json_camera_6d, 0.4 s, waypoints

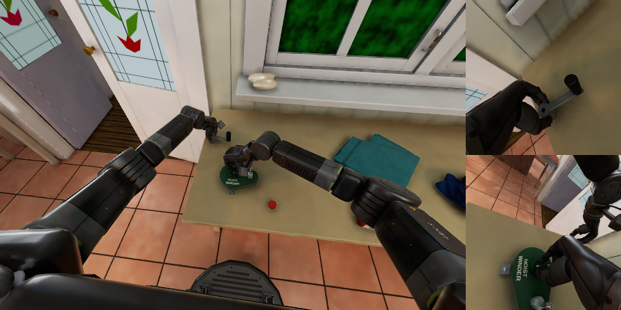R 3 60 738, 0 62 79, -85 -41 33, 3, tips 14 34 124, 16 58 125, 7 45 62, -10 42 56, -22 42 51. L -100 -90 883, 0 62 78, -29 75 -59, 23, tips 16 -27 124, 24 -65 125, 7 -66 125, -10 -43 56, -22 -42 51. Base. Head 7 51. Camera 680, 0 -62 -79
{"right": {"position": [0.003, 0.060, 0.738], "rotation": [-0.528, 0.668, -0.524, -0.850, -0.413, 0.329], "gripper": 0.003, "thumb": [0.014, 0.034, 0.124], "index": [0.016, 0.058, 0.125], "middle": [0.007, 0.045, 0.062], "ring": [-0.010, 0.042, 0.056], "little": [-0.022, 0.042, 0.051]}, "left": {"position": [-0.100, -0.090, 0.883], "rotation": [0.957, 0.227, -0.180, -0.290, 0.751, -0.593], "gripper": 0.023, "thumb": [0.016, -0.027, 0.124], "index": [0.024, -0.065, 0.125], "middle": [0.007, -0.066, 0.125], "ring": [-0.010, -0.043, 0.056], "little": [-0.022, -0.042, 0.051]}, "base": [0.000, 0.000, 0.000], "head": [0.121, 0.889]}

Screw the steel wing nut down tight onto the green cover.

{"right": {"position": [0.004, 0.058, 0.739], "rotation": [-0.777, 0.499, -0.384, -0.629, -0.613, 0.478], "gripper": 0.000, "thumb": [0.018, 0.048, 0.119], "index": [0.018, 0.045, 0.120], "middle": [0.007, 0.045, 0.062], "ring": [-0.010, 0.042, 0.056], "little": [-0.021, 0.041, 0.051]}, "left": {"position": [-0.101, -0.090, 0.883], "rotation": [0.957, 0.226, -0.181, -0.290, 0.751, -0.594], "gripper": 0.009, "thumb": [0.019, -0.056, 0.113], "index": [0.021, -0.052, 0.121], "middle": [0.005, -0.051, 0.119], "ring": [-0.010, -0.043, 0.055], "little": [-0.021, -0.041, 0.052]}, "base": [0.000, 0.000, 0.000], "head": [0.119, 0.889]}
